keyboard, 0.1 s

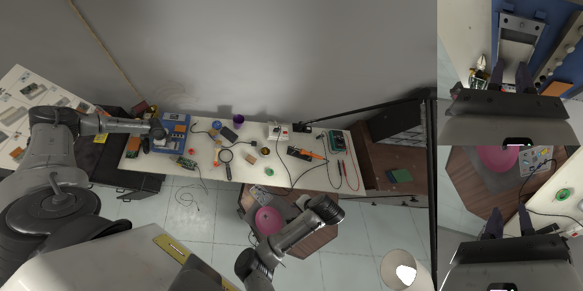R 354 697 -14, 0 100 0, -61 0 79, 30. L -311 800 334, -1 100 -9, 11 9 99, 25. Base. Head 32 68. Camera 867, 0 93 38, 100 0 0

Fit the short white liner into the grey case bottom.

L> f1 w1 z3
